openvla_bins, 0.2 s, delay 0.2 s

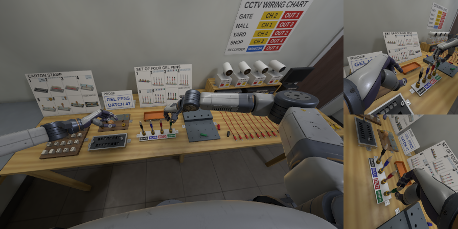R -4 32 664, 1 66 75, -79 -45 41, 17, tips 16 31 124, 23 63 125, 7 63 126, -10 40 66, -22 39 59. L -305 39 607, 72 36 59, -13 91 -40, 10, tips 15 -29 124, 15 -64 125, 7 -44 74, -10 -40 66, -21 -39 60. Base. Head -7 49. Camera 656, 0 -66 -75

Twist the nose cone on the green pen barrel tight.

128 127 128 128 91 87 47 128 128 128 128 128 128 128 128 128 128 128 128 128 128 128 128 128 128 128 128 128 27 128 128 128 128 128 128 128 128 128 128 128 128 128 128 128 128 128 128 128 128
